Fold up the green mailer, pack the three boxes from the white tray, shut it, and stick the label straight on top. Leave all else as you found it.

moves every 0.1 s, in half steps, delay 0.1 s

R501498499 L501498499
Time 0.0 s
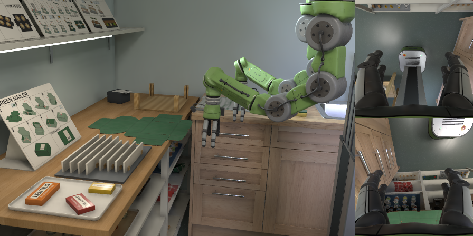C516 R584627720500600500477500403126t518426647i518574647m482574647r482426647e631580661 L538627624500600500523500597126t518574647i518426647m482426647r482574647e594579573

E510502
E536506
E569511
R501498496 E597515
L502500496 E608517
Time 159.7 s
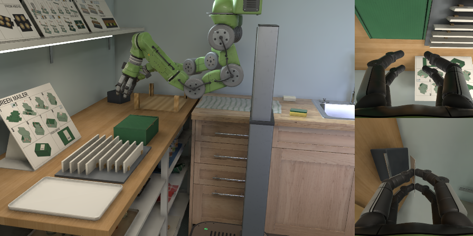C516 R424608882422546543460411522000t519497646i518508646m482507646r482496645e529575801 L442591683465594508478500402041t518528646i518471647m482472647r482528646e524580668

Re496470503 L502482498
R502494498
hold
hold
hold
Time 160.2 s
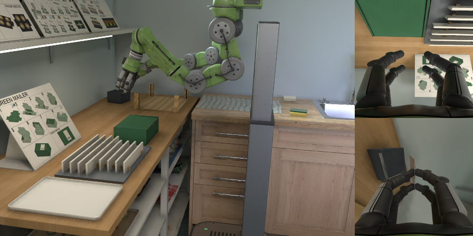C516 R424604882422546543460411522000t519497646i518508646m482507646r482496645e529569801 L442587682465594508478500402041t518528646i518471647m482472647r482528646e524575668

R502498453500496502500 L488516531492530500500
R501500406500494502500 L475532565483562497500
R498506382500494502500 L466542581477576497500
R495502380502494502500 L464542581477578499500
R497506380502492502500 L464542583479578498500
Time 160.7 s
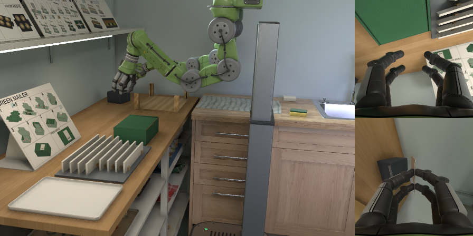C516 R424605864420545540460411520000t519497646i518508646m482507646r482496645e535576788 L436594696471595509441490420041t518528646i518471647m482472647r482528646e517574674

R498504382501492504500 L466542583479578498500
R500504384501494504500 L467542585479578498500
R502504383500494502500 L467540585480580500500
R504506383500492502500 L467540585480580500500
R506504382500492502500 L470540580480578500500
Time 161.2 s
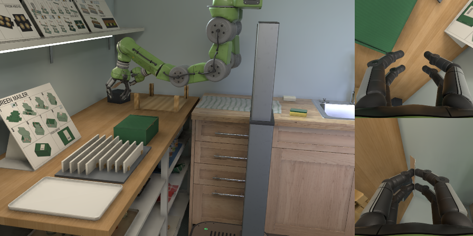C516 R423606837418543537460410517000t519497646i518508646m482507646r482496645e542580776 L428604715479598507405482473041t518528646i518471647m482472647r482528646e508570682

R510506381500492502500 L476530570482582500500
R514504383501492504500 L485516556482586502500
R518504384501492504500 L494504538485588505500
R523504385500492502500 L501498524485590505500
R525504386500494502500 L502494518487590505500
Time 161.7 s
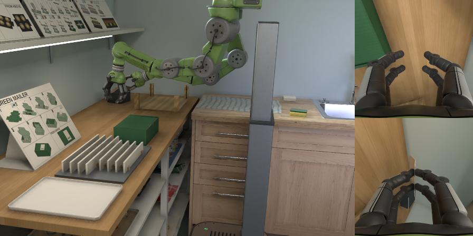C516 R425608807415541531461409514000t519497646i518508646m482507646r482496645e553584766 L422611732484599503413484547041t518528646i518471647m482472647r482528646e499563692

R527504386500494502500 L502496518487590505500
R529506388500492502500i500483491r500510495 L502496518487590505500
R530504389501492504500 L502494520484590503500
R532504391501492504500 L502492520484588503500
R534506391500492502500 L504494518486584503500
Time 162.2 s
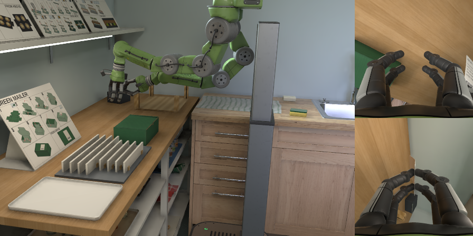C516 R432609778412540527462408511000t519497646i518508646m482507646r482495645e564586761 L422610737483599504476492597041t518528646i518471647m482472647r482528646e499558695

R536506390500494502500 L504494511491560504500
R534504389500494502500 L503496505495534503500
R534506389500492502500 L502498500498514500500
R531504393500492502500
R523504424 L502500498
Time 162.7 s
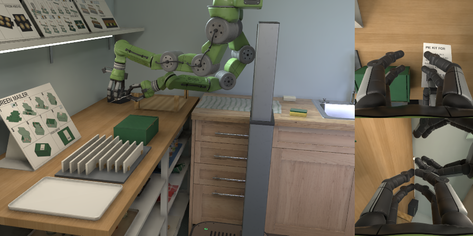C516 R440610749410537522464407509000t519497646i518508646m482507646r482495645e570588760 L423609740483598503522500598041t518528646i518471647m482472647r482527646e498556697

R512500459
R507500484500498500500
hold
hold
hold
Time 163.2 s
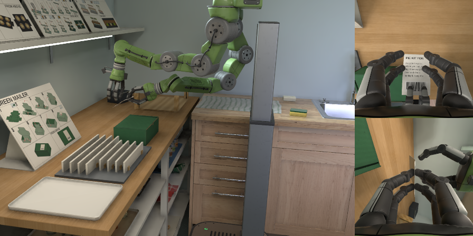C516 R443611738409537520464407508000t519497646i518508646m482507646r482495645e569589760 L423609740483599504522500598041t518528646i518471647m482472647r482528646e498556697

hold
hold
R500500500 L502496500
L502494498
hold
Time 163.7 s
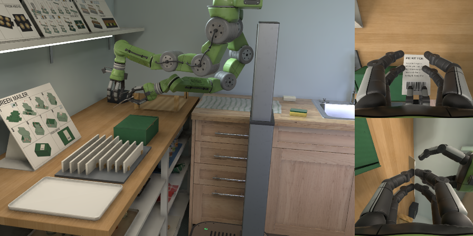C516 R443611738409537520464407508000t519497646i518508646m482507646r482495645e569589760 L423609740483599504522500598041t518528646i518471647m482472647r482528646e498556697

R502500500
hold
hold
Rt500511494r500510496 B498503500
B492511500
B483523501
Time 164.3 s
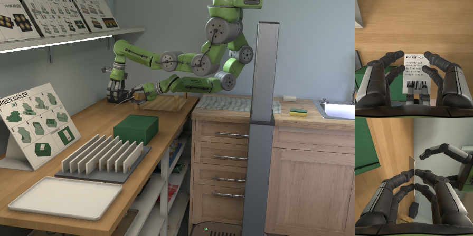C516 R443611738409537520464407508000t519497646i518508646m482507646r482495645e569589759 L423609740483599503522500598041t518528646i518471647m482472647r482528646e498555696

L506496491 B475535501
B469544502
B465549502
B464550502
B467546502
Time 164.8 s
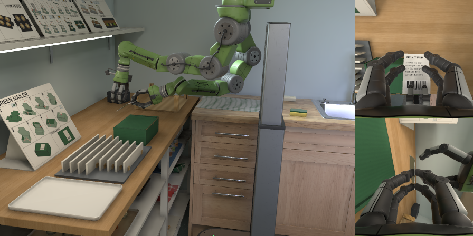C516 R452611716409537519464407507000t519497646i518508646m482507646r482495646e578589739 L432609718483599503521500598041t518528646i518471647m482472647r482528646e508556675

B473538502
B480528501
B489516500
hold
hold
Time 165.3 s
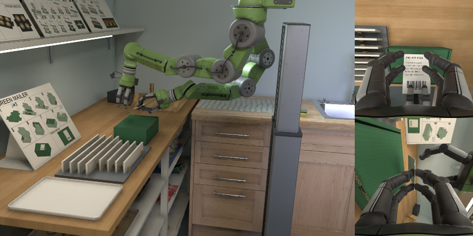C516 R461611695409537519464407507000t519497646i518508646m482507646r482495646e587589719 L441608696483598504521500598041t518528646i518471647m482472647r482528646e516555655

hold
hold
hold
hold
hold
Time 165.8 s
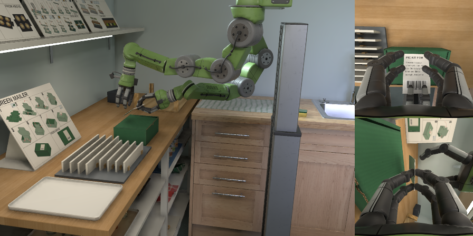C516 R460611697409537519464407507000t519497646i518508646m482507646r482495646e586589719 L440609698483599503521500598041t518528646i518471647m482472647r482528646e516556655

hold
hold
hold
hold
hold
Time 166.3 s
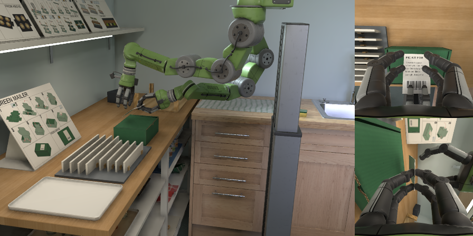C516 R460611696409537519464407507000t519497646i518508646m482507646r482495646e586589719 L440609698483599503521500598041t518528646i518471647m482472647r482528646e516555655

hold
hold
hold
R503520504 L509514504
R503540505 L516528511
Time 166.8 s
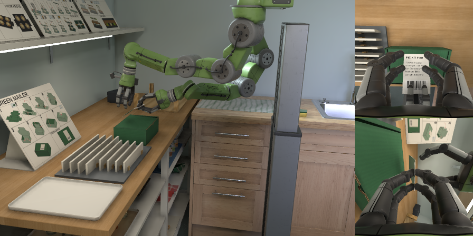C516 R460611696409537519464407507000t519497646i518508646m482507646r482495646e587589719 L440609698483599503521500598041t518528646i518471647m482472647r482528646e516556655

R509548504 L521536514
R515542501 L519530514
R514530499 L516524509
R510516498 L511512504
R505506497 L504502499
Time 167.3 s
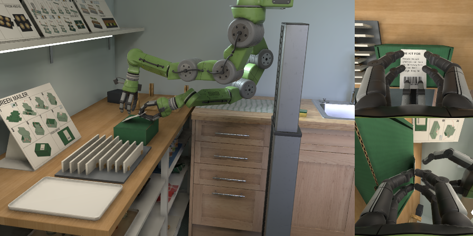C516 R462621697409537519464407507000t519497646i518508646m482507646r482495646e588591720 L444617701483599503521500598041t518528646i518471647m482472647r482528646e519560656

R502502498500502498500
hold
R502498498500500500500
hold
hold
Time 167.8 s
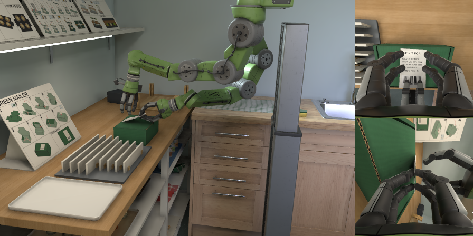C516 R463622697409538520463407508000t519497646i518508646m482507646r482495646e588591720 L444617701483599503521500598041t518528646i518471647m482472647r482528646e519560656

R502498500
Ri500482491r500510496
R502496500 L502504500
R502492500 L500514500
R502488500 L498522500
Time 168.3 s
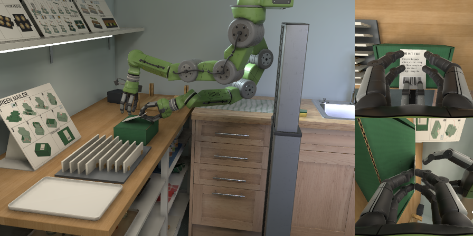C516 R463622697409538519463407508000t519497646i518508646m482507646r482495646e588591720 L444618701483599503521500598041t518528646i518471647m482472647r482528646e519560656

R502488498 L496526499
R502490498 L498526498
L502528498
L502528500
L502528500
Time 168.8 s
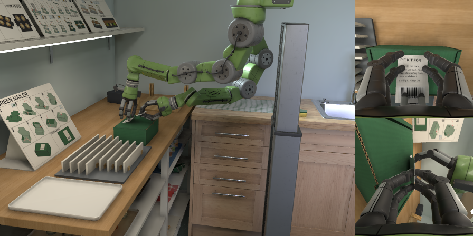C516 R463620697409538520463407508000t519497646i518508646m482507646r482495646e588591720 L443626701484599503521500598041t518528646i518471647m482472647r482528646e518563656

L502522500
hold
hold
Rt500509496i500486493m500489495r500508497 L504514497r500501501
Rt500503499i500495498m500496499r500503499
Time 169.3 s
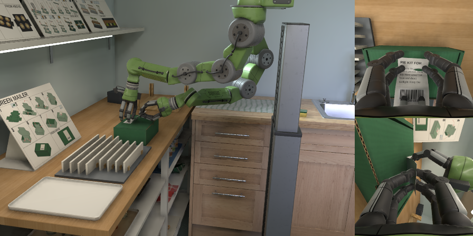C516 R463621697410538520463407507000t519496646i518508646m482507646r482495646e588591719 L443627701483599503521500598041t518528646i518471647m482472646r482527646e518563656

Rt500499500i500501500m500501500r500499500
Rt500499500i500501500m500501500r500499500
Rt500498500i500502500m500502500r500498500
Rt500499499i500503500m500502500r500498500 Lm500499502
Rt500494499i500506500m500506500r500494500 Lr500502502
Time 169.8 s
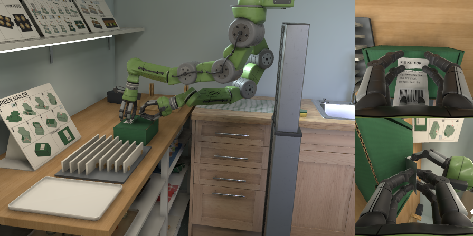C516 R463620696409537520463407507001t519493647i518509646m482509646r482492646e588591720 L443627701483599503521500598041t518528646i518471647m482472646r482527646e518563656

Rt500487499i500511500m500512500r500487500
Rt499480498i500515500m500516500r500479499
Rt499475498i500518500m500519500r500474499
Rt499473497i500519500m500520500r500471497
Rt500478497i500514500m500514500r500475497
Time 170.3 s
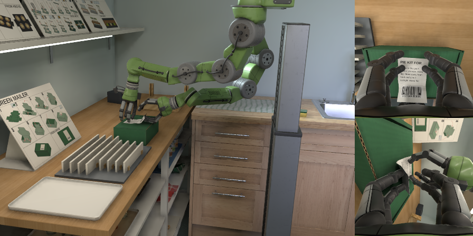C516 R463619697409537520464407508047t518467644i518530647m482530646r482467645e588591719 L443627701483599504521500598041t518528646i518471647m482472647r482527647e517563656

Rt500482498i500507500m500507500r500480498 L504516497r500503501
Rt500490500r500485499
R502508502t500510502i500485498m500486498r500509501
Rt500527500i500467491m500467491r500532496
Rt500539493i500454480m500454481r500548485 Lm500498501
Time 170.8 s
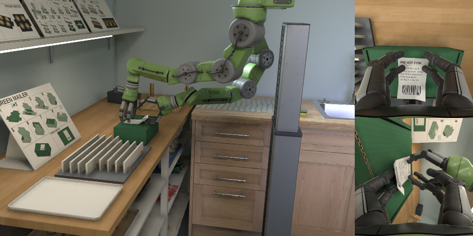C516 R463619697409538519463407508057t518457644i518530646m482530646r482462645e588591719 L443627701483599504521500598041t518528646i518471647m482473647r482527647e517563656

Rt500500502i500513502m500513502r500497502
Rr500487502
Rt500478505i500537510m500537510r500481502 L505516497500500502500
Rt501482503i500516502m500516502r500486500 Lr500504501
Rt501485502i500505500m500505500r500490500
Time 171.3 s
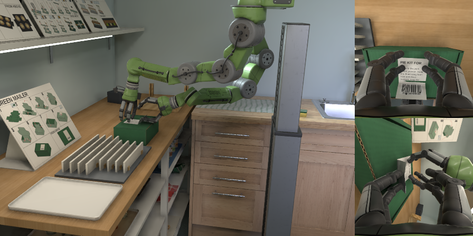C516 R463619697409537519464407508051t518468646i518535647m482536647r482464647e588591720 L443627701483598504521500598041t518528646i518471647m482472647r482527647e518563656

Rt501487502
Rt500494501m500499500r500500499 Lm500497501
Rt500505500
Rt499506499r500501500
Rt499506499
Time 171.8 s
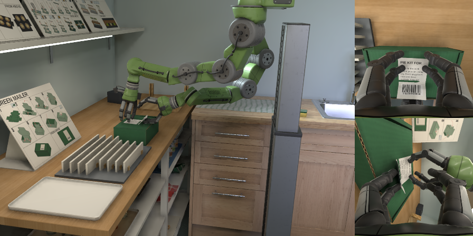C516 R463619697410538520463407508062t519458648i518537647m482537647r482462646e588591720 L443627701483598504521500598041t518528646i518471647m482473646r482528647e518563656

Rt500503499
Ri500498500m500498500r500501500
Rt500505499i500491499m500492499r500508499
Rt500509499i500487498m500487498r500513498 Lm500496501
Rt500506500i500492499m500492499r500508499 Lr500505500
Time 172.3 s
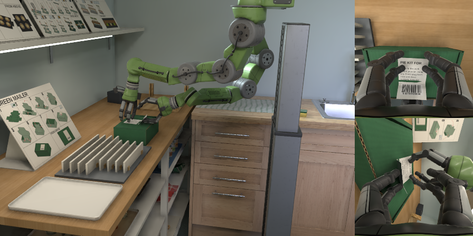C516 R463620697409538520463407508051t518465646i518533646m482533646r482467646e588591720 L443627701483598504521500598041t518528646i518471647m482472646r482528646e518563656

Rt500501500i500499500m500499500r500501500
R504498499t500497501i500505501m500505501r500495501 Lr500505501
R514496497i500506501m500506501r500494501 Lm500496502
R524494495t500495501i500508501m500508501r500492501
R531494492t500496500 Lr500504502
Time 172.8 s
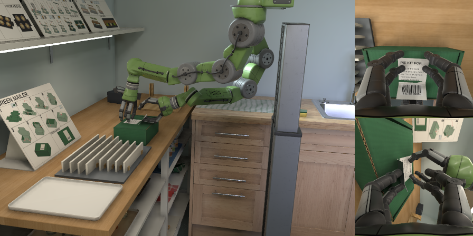C516 R465619696409537520463407507048t518467647i518532646m482532646r482469646e589591720 L443627701483598504521500598041t518528646i518471647m482473646r482528646e518563656

R529494494
R518498496m500502500r500498500 Lm500495502
hold
hold
Lr500505502
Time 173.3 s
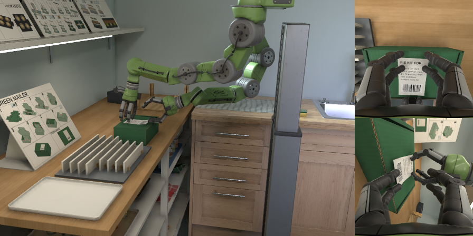C516 R469619695409537519463407508057t518463647i518536647m482537647r482463647e592590722 L443627701483598504521500598041t518528646i518471647m482472646r482528646e518563656

Lm500495502
hold
R508498498 L505512495
R544494493 L509494494m500495502
R581490496 L516478491500500498500
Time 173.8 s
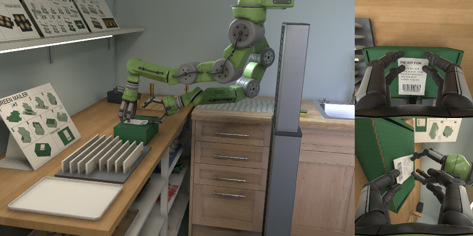C516 R470618695409537520463407508057t518463647i518536647m482537647r482463647e592590722 L443627701483598504521500598041t518528646i518471647m482472647r482528647e518563656

R585486528499500494500 L525480493497500486500
R567484568498500488500 L531494494495500475500m500502499r500498499
R546484595497502486500e575474516 L522518496496500478500m500504498r500496498
R533486604497502484500e572488492 L507534496e487494505
R527484603497500484500 L502528498e495502503
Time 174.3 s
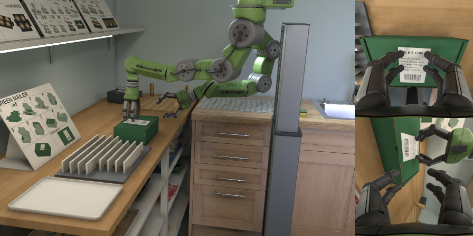C516 R487615709413546519455411509057t518463647i518536647m482537647r482463647e609585731 L449627700497600501521500598041t518528646i518471647m482471647r482529647e516560657

R527482603497500486500e536478474 L502508498e500502502
R527484603497502486500 L504492497
R526488597497500486500 L509474496
R516488560 L537474491
R508494521 L564494485
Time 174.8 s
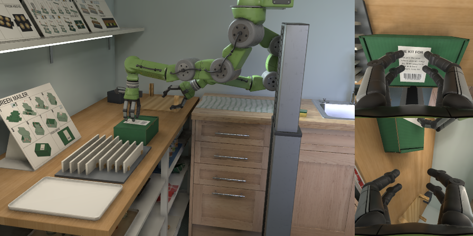C516 R494612735419557517445418513057t518463647i518536647m482537647r482463647e621580717 L449624699496600501521500598041t518528646i518471647m482472646r482528646e516559657

L555522487
L525532495
L506526499
Re490550500 L500508500
L500490498i500501500
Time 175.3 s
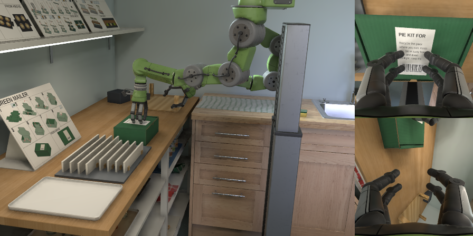C516 R495611736419557517445418512057t518463647i518536647m482537647r482463647e621579715 L458628698496600501521500598041t518528646i518472647m482472646r482528646e524565653

Re492550500 L504474497r500500501
Re492548500 L517474494
L535494491
Re492548500 L531518494
L514532497
